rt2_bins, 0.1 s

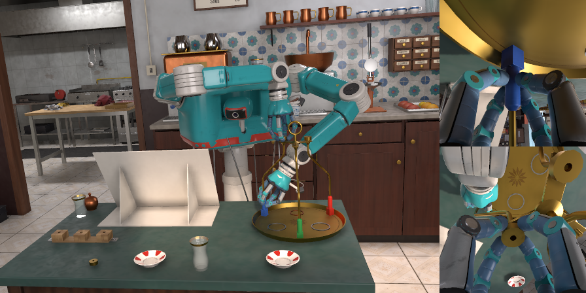R 376 18 294, 9 5 -99, 74 -67 3, 20, tips 0 -17 123, 16 0 122, 0 17 122, -17 0 122. L 304 -27 52, -14 -60 -79, 82 38 -43, 12, tips 0 13 122, 15 0 122, 0 -12 123, -12 0 123. Base. Camera 1558 -651 575, -91 34 -22, 36 93 -7

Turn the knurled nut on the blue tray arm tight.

0 128 128 128 128 128 128 217 128 124 130 133 128 130 128 133 130 123 128 130 128 128 128 128 128 128 254 128 128 128 128 128 128 128 128 128 128 128 128 128 128 128
